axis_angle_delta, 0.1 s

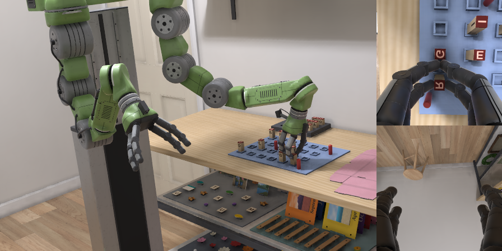R 567 -239 1083, 71 0 -71, 0 100 0, 126, tips 18 -74 147, 18 74 147, -18 74 147, -18 -74 147. L 411 424 855, -29 -1 -96, -4 100 0, 0, tips 18 7 146, 18 -6 146, -18 -14 147, -18 16 146. Base. Camera 1615 -940 1518, -76 58 -28, 63 77 -10

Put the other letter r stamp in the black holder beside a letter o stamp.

right position: 0.0 0.0 0.0; rotation: 1.00 -0.03 0.09 0.1
left position: 0.0 0.0 0.0; thumb: 0.0 -0.1 -0.1; index: 0.0 0.4 -0.1; middle: 0.0 0.6 -0.2; ring: 0.0 -0.5 -0.1
base: 0.0 0.0 0.0
